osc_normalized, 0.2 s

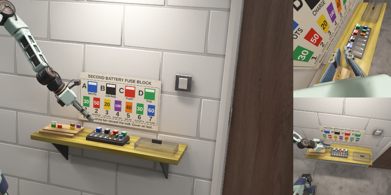R 351 -461 828, 27 -65 -71, -92 -39 0, 15. Base. Camera -1355 -839 1355, 97 6 -23, 8 -100 6

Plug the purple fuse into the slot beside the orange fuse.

[0.075, 0.111, 0.001, 0.001, -0.003, -0.219, 0.78, 0.000, 0.000, 0.000]
